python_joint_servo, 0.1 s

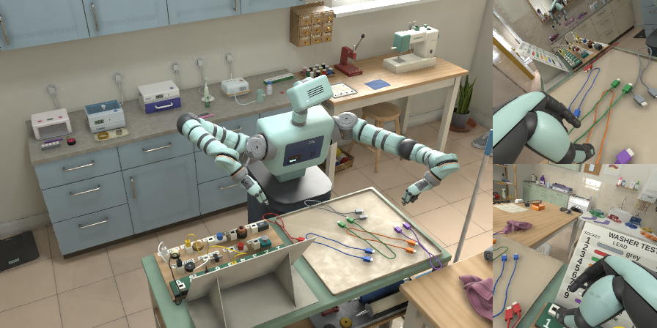R joints 56 130 -40 119 156 -47 29, 431 -334 245, 0 50 -86, 100 0 0, 16, tips 12 20 104, 13 59 105, 6 36 62. L joints 87 48 -36 55 154 -129 -4, 587 200 170, -21 -2 -98, -6 100 -1, 15, tips 13 -20 104, 13 -60 106, 5 -36 62. Torso joints 185. Base. Camera 1702 -921 1320, -77 32 -55, 39 92 -2
right.servo_j([0.980, 2.276, -0.692, 2.082, 2.728, -0.826, 0.498])
right.gripper.move(0.016)
right.move_thumb(0.012, 0.020, 0.104)
right.move_index(0.013, 0.059, 0.105)
right.move_middle(0.006, 0.036, 0.062)
left.servo_j([1.511, 0.833, -0.633, 0.964, 2.687, -2.259, -0.069])
left.gripper.move(0.015)
left.move_thumb(0.013, -0.020, 0.104)
left.move_index(0.013, -0.060, 0.106)
left.move_middle(0.005, -0.036, 0.062)
torso.move(0.185)
base.move(0.000, 0.000, 0.000)

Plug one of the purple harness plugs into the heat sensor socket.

right.move_thumb(0.013, 0.020, 0.104)
right.move_index(0.012, 0.060, 0.106)
right.move_middle(0.006, 0.037, 0.062)
left.servo_j([1.420, 0.837, -0.603, 1.041, 2.593, -2.184, -0.119])
left.gripper.move(0.016)
left.move_index(0.013, -0.059, 0.106)
